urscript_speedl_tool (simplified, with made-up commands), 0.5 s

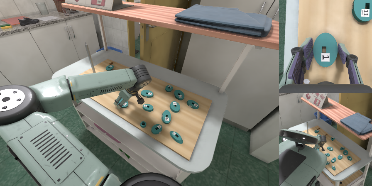R -95 499 461, -40 87 28, 57 0 82, 55. Base. Head 13 44. Camera 538, 0 69 72, 100 0 0

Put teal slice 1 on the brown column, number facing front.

speedl(in_tool([0.048, 0.003, -0.057, 0.02, 0.00, -0.03]), a=5)
rq_move(150)
set_base([0.000, 0.000, 0.000])
set_head([0.00, 0.00])
